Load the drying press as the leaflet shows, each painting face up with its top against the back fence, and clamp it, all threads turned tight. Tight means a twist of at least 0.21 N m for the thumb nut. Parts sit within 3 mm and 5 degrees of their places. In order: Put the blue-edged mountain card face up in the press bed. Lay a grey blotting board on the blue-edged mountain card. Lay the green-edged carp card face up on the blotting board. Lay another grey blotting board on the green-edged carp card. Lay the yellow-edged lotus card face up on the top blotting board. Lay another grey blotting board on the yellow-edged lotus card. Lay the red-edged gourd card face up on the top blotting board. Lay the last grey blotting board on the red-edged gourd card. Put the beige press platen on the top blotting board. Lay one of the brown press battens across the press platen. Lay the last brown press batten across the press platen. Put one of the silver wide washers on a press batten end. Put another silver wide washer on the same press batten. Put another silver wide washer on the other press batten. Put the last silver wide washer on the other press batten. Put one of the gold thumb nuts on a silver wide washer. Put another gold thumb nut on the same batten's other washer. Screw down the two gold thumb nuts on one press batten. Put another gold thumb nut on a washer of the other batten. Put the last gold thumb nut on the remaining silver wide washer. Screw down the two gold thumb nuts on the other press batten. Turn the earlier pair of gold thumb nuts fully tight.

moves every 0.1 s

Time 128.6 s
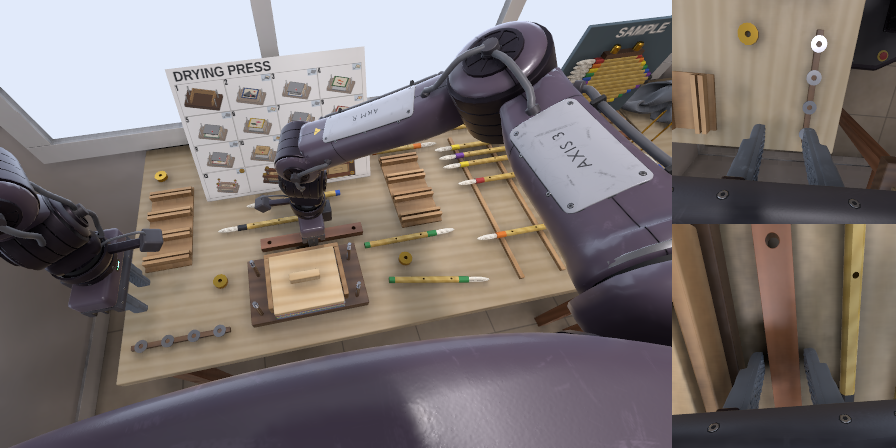C559 R486667342500600500479500598034e544552324 L419633295500600499521499402035e374535245 E488559

hold
hold
hold
R501497499
R501486499
R501474498
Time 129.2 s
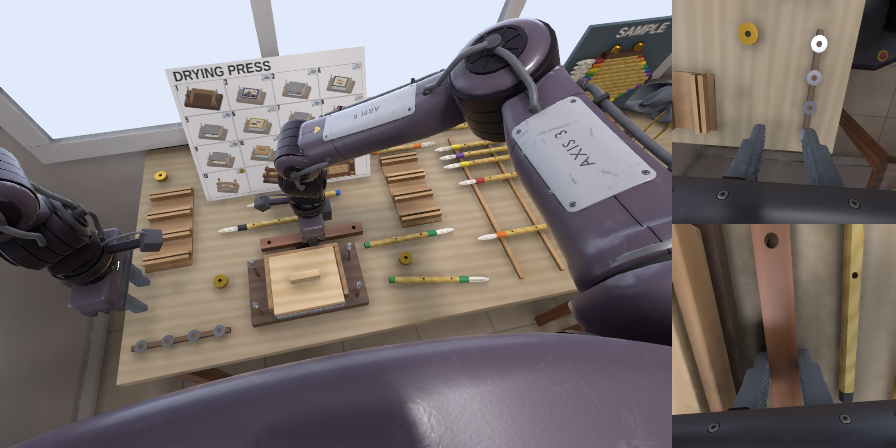C559 R486665341500600500479500598025e544551324 L419633295500600499521499402035e374535245 E488559

R500468492
R499468484
R497466474e504477499
R495466467
R495473466
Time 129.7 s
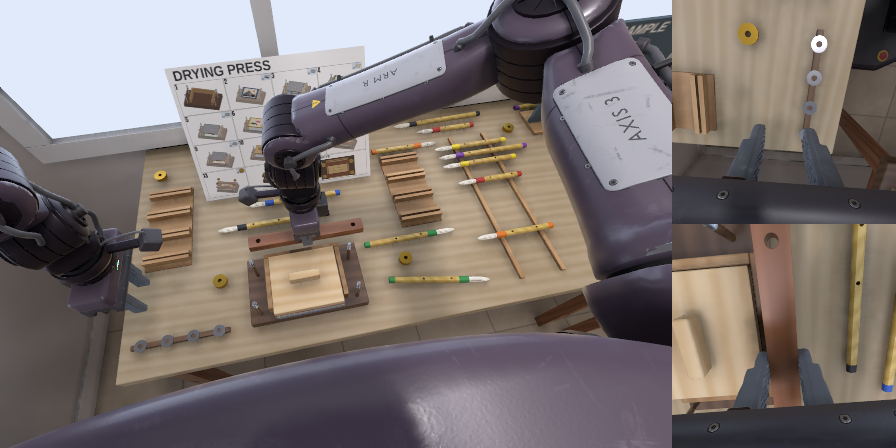C559 R484646331499600500479500598025e548538324 L419633295500600499521499402035e374535244 E488559

R497483470
R498492480
R499497490
R500499495
hold
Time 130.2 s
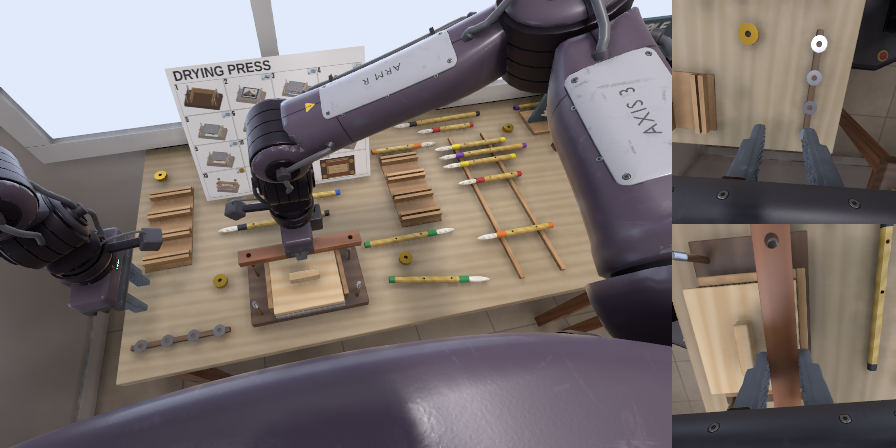C559 R483642322500600500479500598025e548536323 L419633295500600499521499402035e374535245 E488559

hold
hold
R501502499
R501505500
R501506500
R501505499
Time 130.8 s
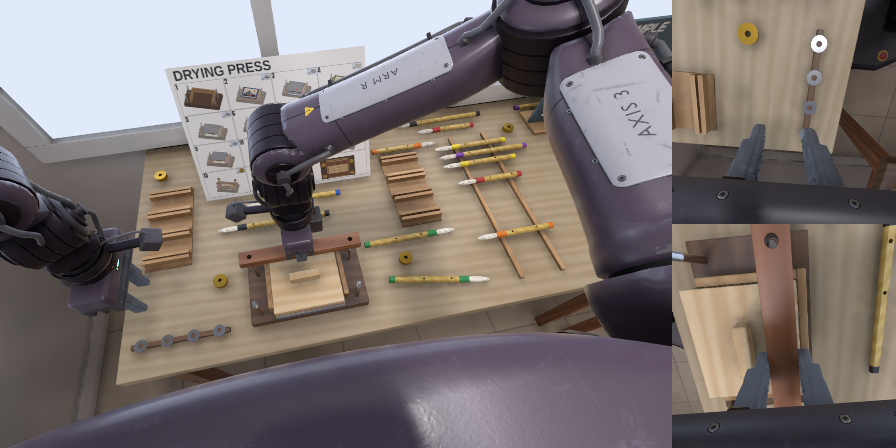C559 R483644322500600500479500598025e547538324 L419633295500600499521499402035e374535245 E488559

R501503498
hold
hold
hold
R501502500
R501506500
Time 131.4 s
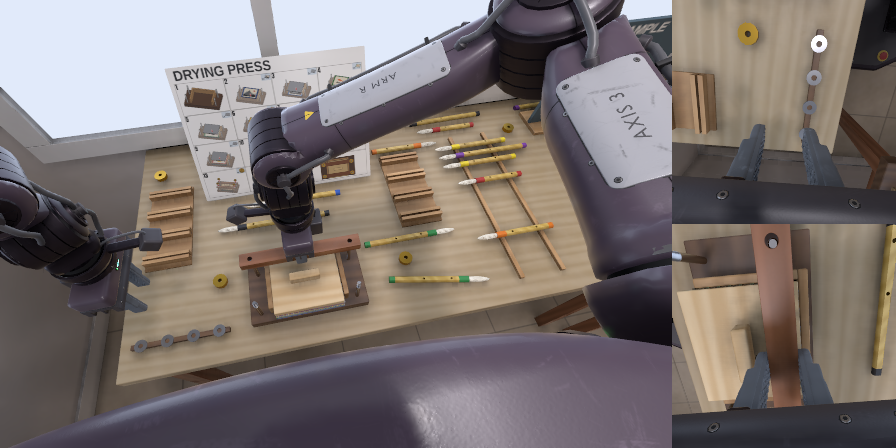C559 R483645322500600500479500598025e547538324 L419633295500600499521499402035e374535245 E488559

R501510499501501500500
R501511499
R501507499
hold
R502500500
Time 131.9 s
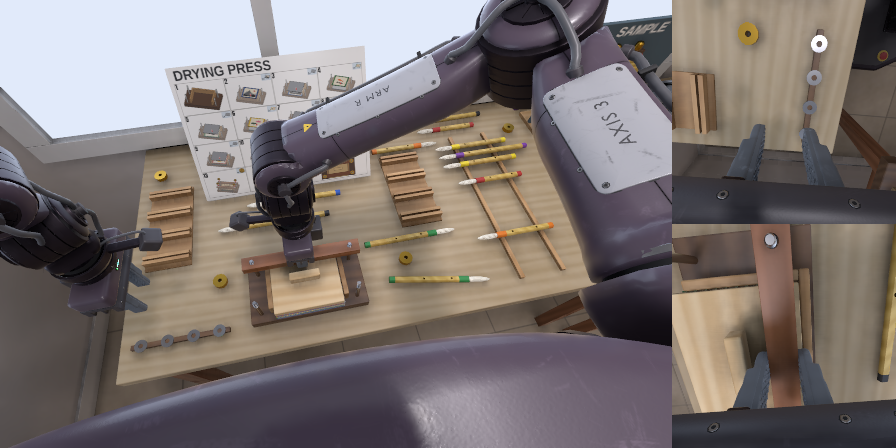C559 R483650321500600501480499598025e546541324 L419633295500600499521499402035e374535245 E488559

hold
hold
R501499499
hold
R501503499
R501505499
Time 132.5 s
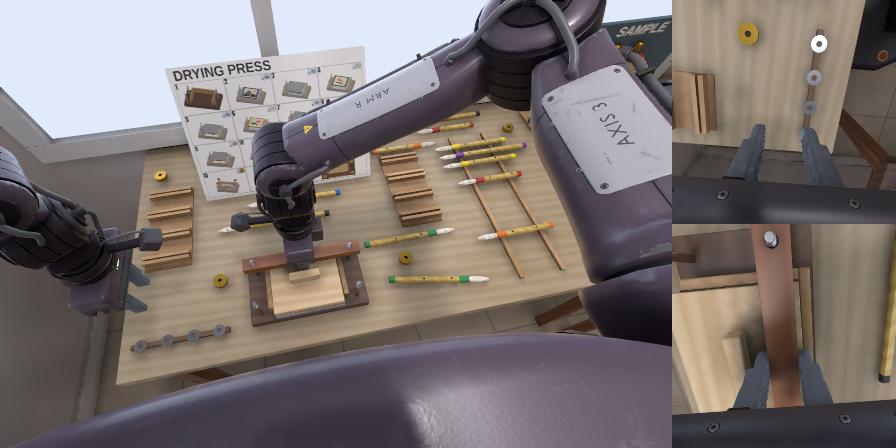C559 R483651321500600501480499598025e546542324 L419633295500600499521499402035e374535245 E488559

R501504499
R501501499500500500515
hold
hold
hold
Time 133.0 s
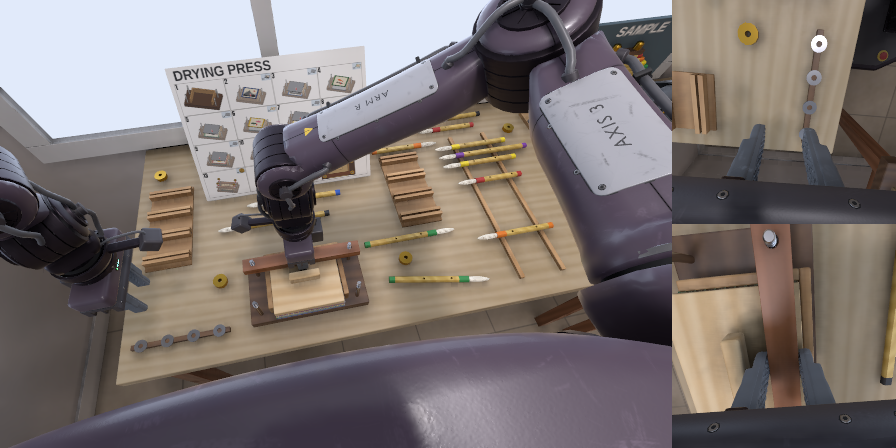C559 R483652321500600500480500598035e546542324 L419633295500600499521499402035e374535245 E488559

hold
R501500500
R501498500
R501488499
R502480500500501500506
R509483505500508500500
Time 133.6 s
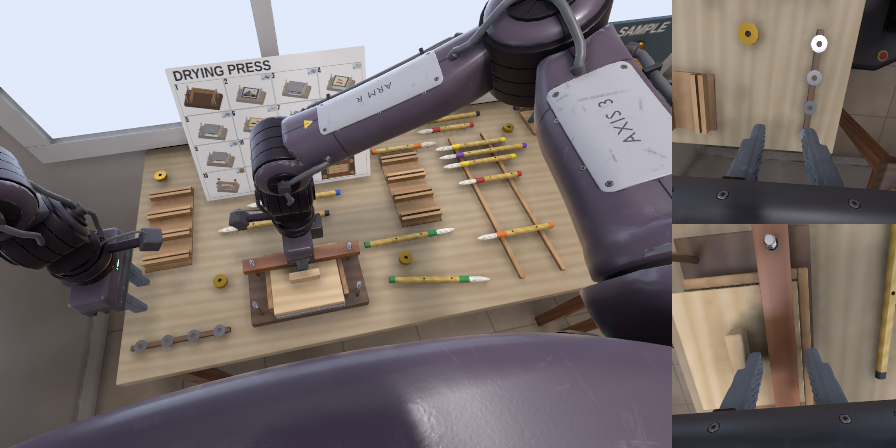C559 R483647322500600501481499598040e547540324 L419633295500600499521499402035e374535245 E488559

R518490511500517500500
R529494520500528501500
R538494527500537501500
R543494530500542500500
R544494531500544500500
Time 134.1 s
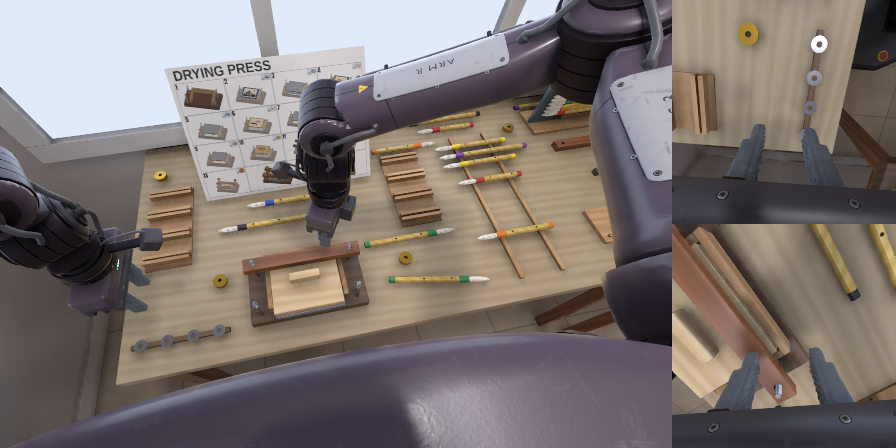C559 R499643334500600500537500593046e565540324 L419633295500600499521499402035e374535245 E488559

R544494531500544500500e534500493
R543494530500543500500e531500492
R543493530500543500500
R544493531500544499500
R544494531500543499500
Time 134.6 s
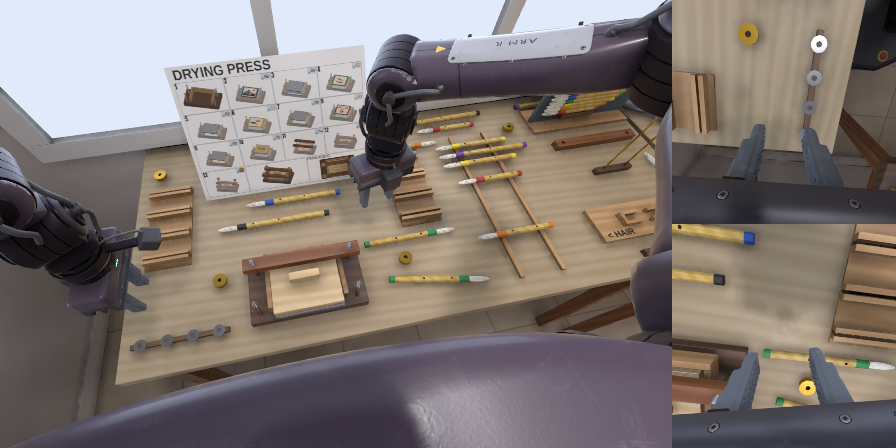C559 R523639352500600500594500533046e583541319 L419632295500600500521499402035e373535244 E488559

R543494530500543500500
R543493530500543500500
R544493530500543500500
R543493531501544500500e503497498
R543494530500544499500e498494501
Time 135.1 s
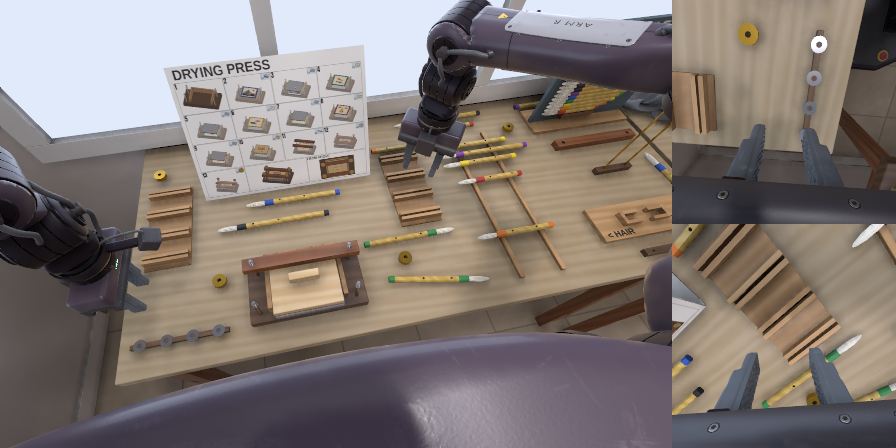C559 R547636370500600500587500451046e591542315 L419632295500600499521499402035e373535244 E488559

R542493531500543499500e495499503
R541494530501542499500e491503505
R537494526501537499500e489506506
R530494521500530500500
R519497512500519500500
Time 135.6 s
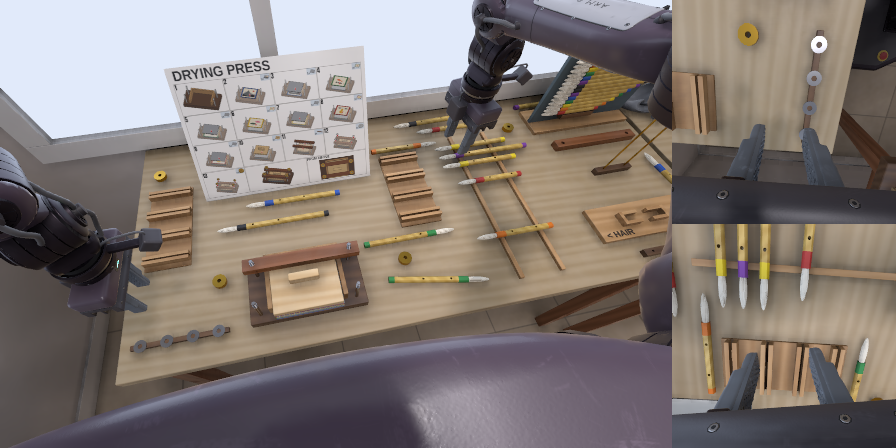C559 R568634385500600499531499405046e587544317 L419633295500600499521499402035e373535244 E488559

R508498504501508500500
hold
hold
R500499499500500499500
hold
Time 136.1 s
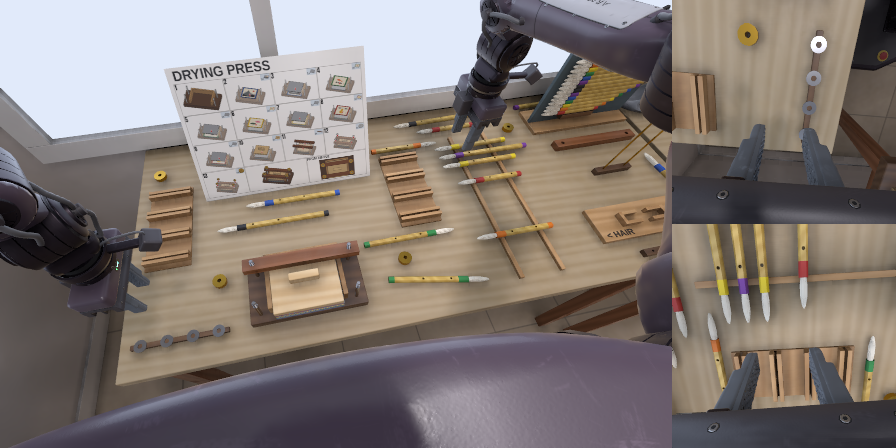C559 R570633387500600500523500403046e586544317 L419633295500600499521499402035e373535244 E488559

R499500499500500500500
hold
R500499498 B501496500
B502488500
B503480499
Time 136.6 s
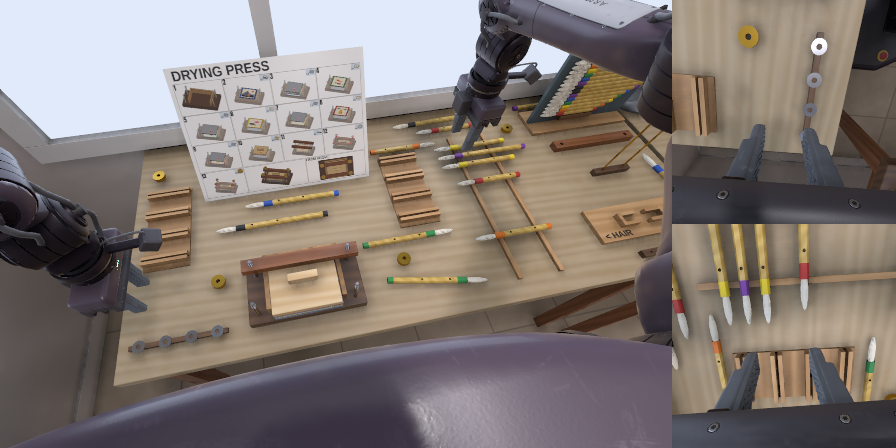C559 R571633387501600500523500403046e588544318 L419633295501600500521499402035e375535245 E488559

B503472499
B504464499
B506458499
B507452498
B507447498
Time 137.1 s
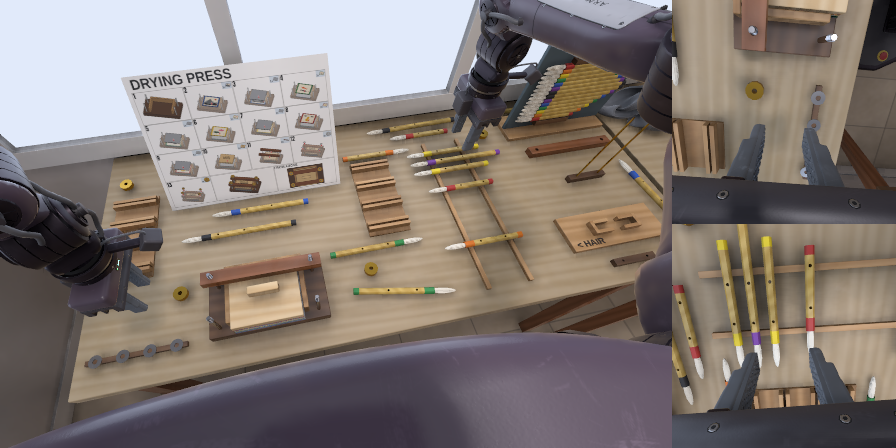C559 R570633387500600500523500403046e587544318 L419633295500600499521499402035e374535245 E488559

B507443498
B508441498
B509438497
B509436497
B508436498
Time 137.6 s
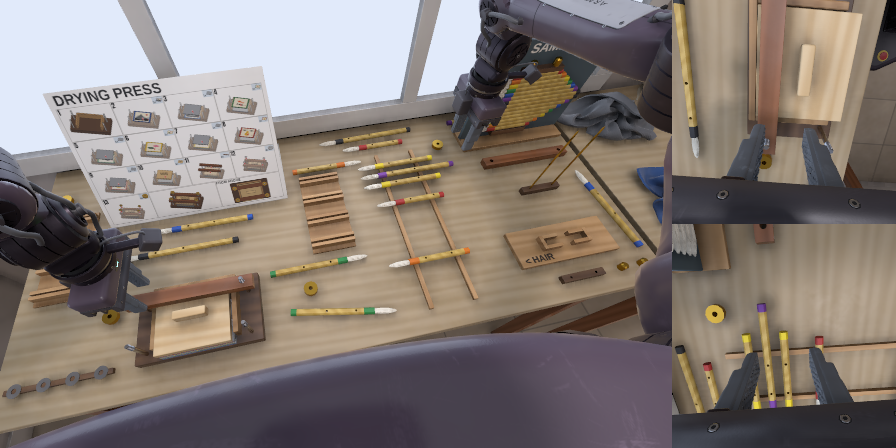C559 R570633387500600500523500403046e587544318 L419633295500600499521499402035e373535244 E488559

B508437498
B508440498
B508443498
B507447498
B507451498
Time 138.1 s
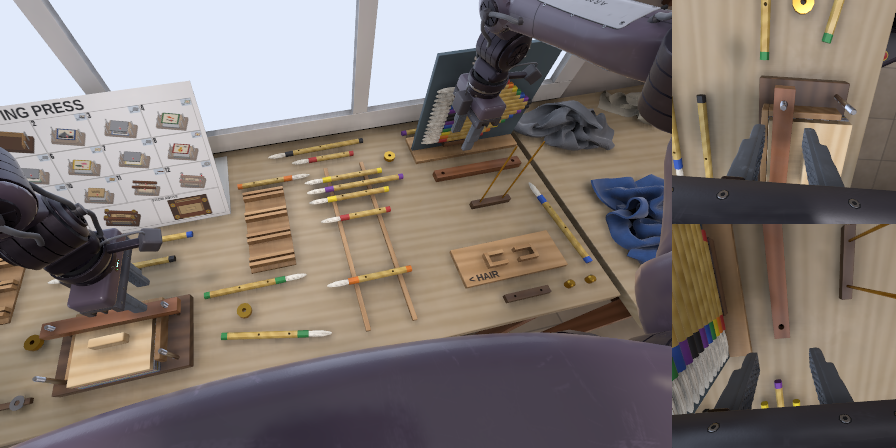C559 R570633387500600500523500403046e586544317 L419633294500600499521499402035e373535244 E488559

B506457499
B505464499
B504471499
B503478499
B502487499
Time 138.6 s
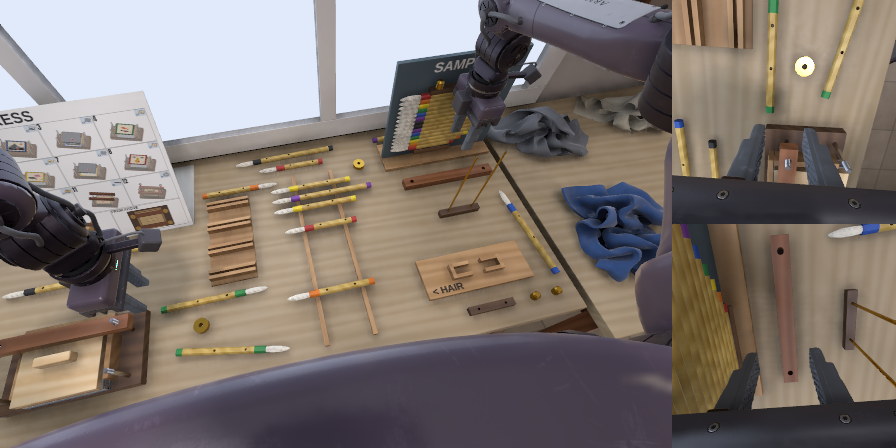C559 R569633387500600500523500403046e585544317 L418633294500600499521499402035e372535244 E488559

B501495500
hold
hold
hold
hold
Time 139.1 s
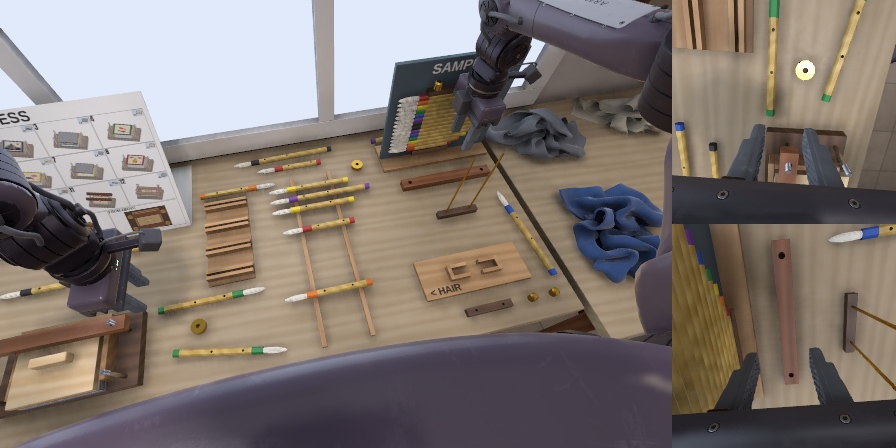C559 R570633387500600500523500403046e587544318 L419633295500600499521499402035e374535244 E488559

hold
hold
hold
hold
R500508498
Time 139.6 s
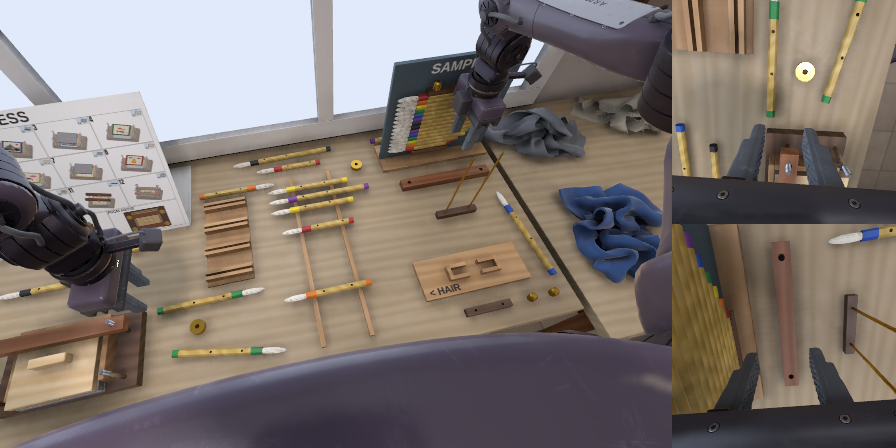C559 R570633387500600500523500403046e586544317 L419633295500600499521499402035e373535244 E488559

R500520497
R500535497
R500546496
R500550496
R500547497
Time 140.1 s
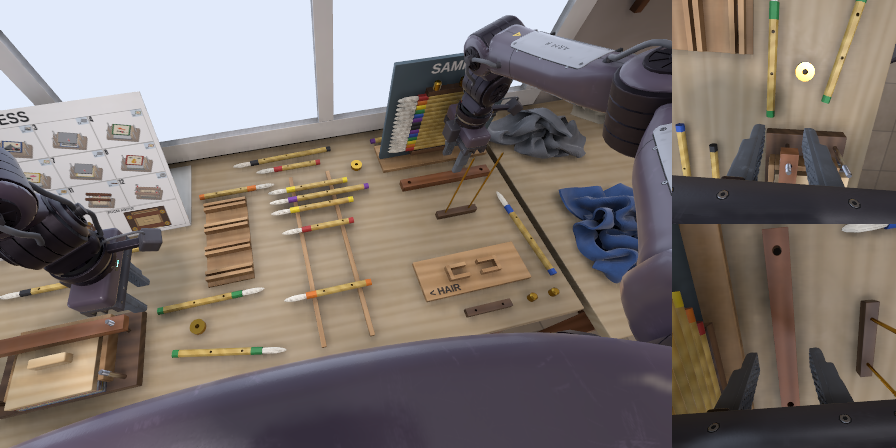C559 R570654386500600499523499403046e583555319 L419633295500600499521499402035e373535244 E488559

R499537497
R500526497
R500514498
hold
hold
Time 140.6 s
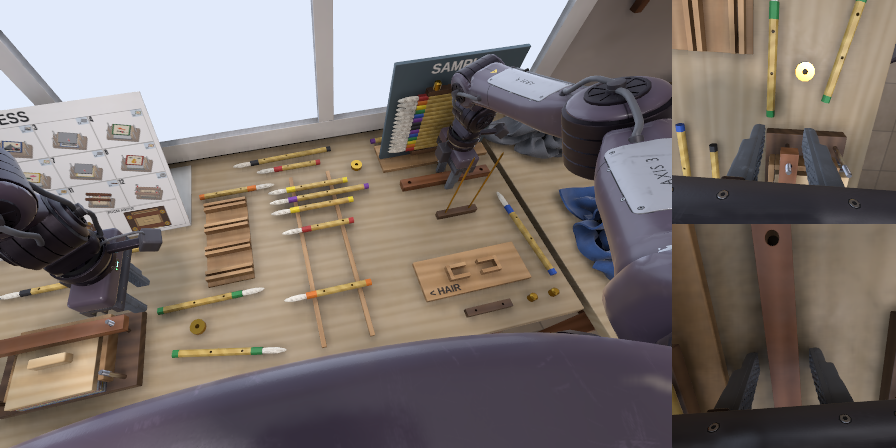C559 R570667386500600500523500403046e577563319 L419633295500600499521499402035e373535244 E488559

R500499498501500500460
R500499498501500500460
R501498498500500500460
R500498498500500500460
R500499498
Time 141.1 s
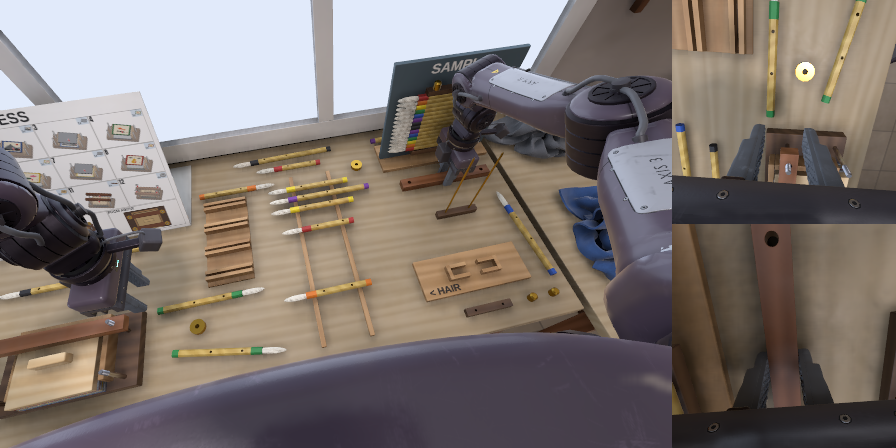C559 R570667386500600500523500403025e578563319 L419633295500600499521499402035e373535244 E488559

hold
R500497498
R500490498
R500479498
R500464498
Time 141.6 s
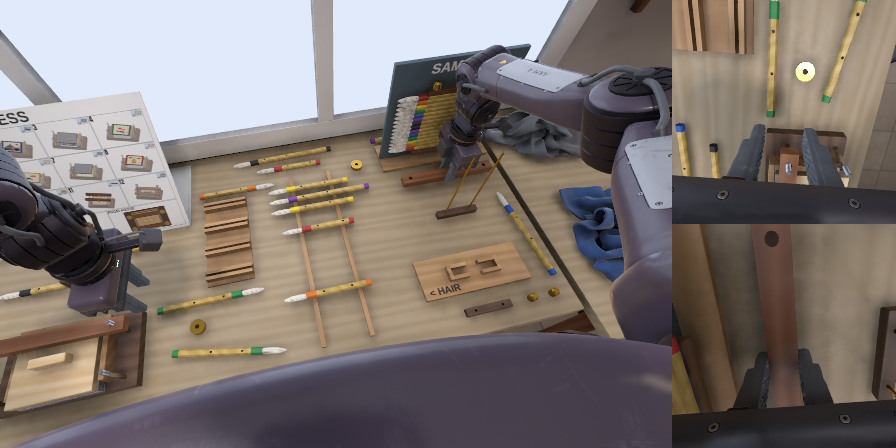C559 R570661386501600500523500403025e581560318 L419633295500600499521499402035e373535244 E488559

R500451498
R500446498e510472499
R500446497e507471498
R501446492e511469494
R503446486e514466490
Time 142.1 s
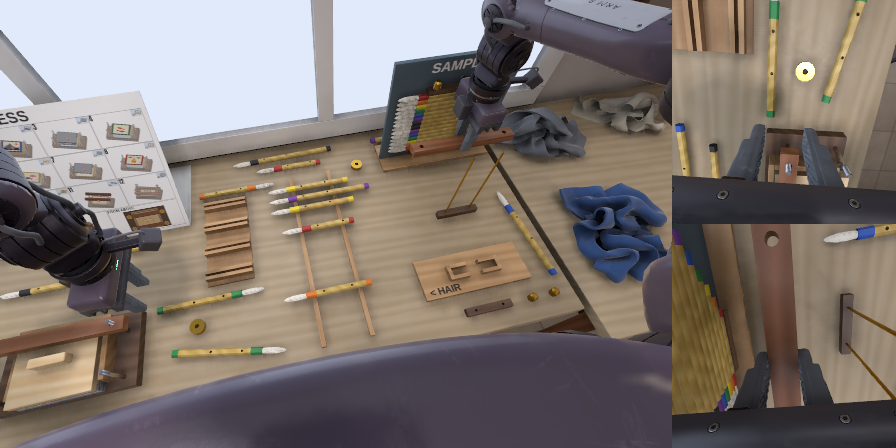C559 R570631384500600501523501403025e590543315 L419633295500600499521499402035e373535244 E488559

R506451475e520467484
R505456466e524469478
R498462460e523474476
R488469458e518481479
R474483461e509490488
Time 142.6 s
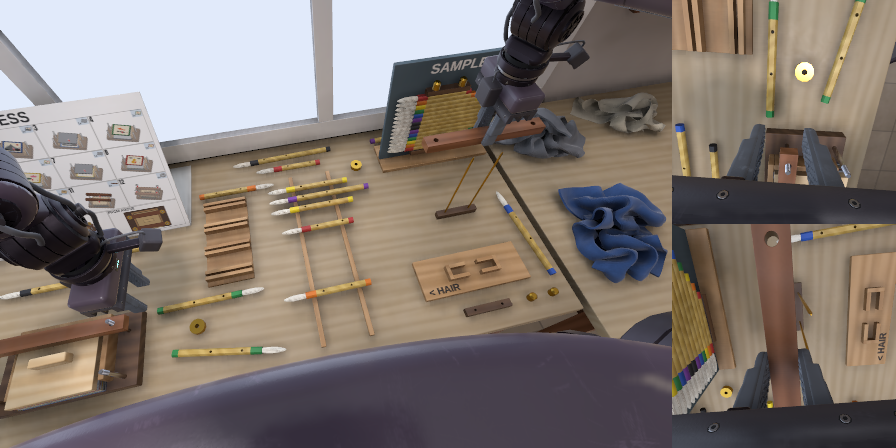C559 R568610365500600501523501403025e604528303 L419633295500600499521499402035e373535245 E488559

R462496465e500493497
R457502467499501500500e494491502
R456504467e492493505
R456503466e490497508
R457503466e488497510
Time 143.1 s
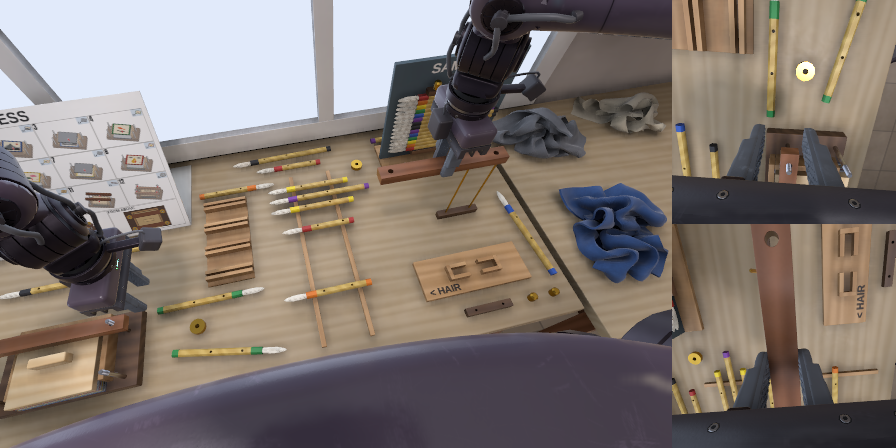C559 R547611348501600500522500403025e603524303 L419633295500600499521499402035e373535245 E488559

R458503466e485496512
R457503467e480496515
R457503467e476495516
R457503467e470489515
R458503467500501501500e465488514
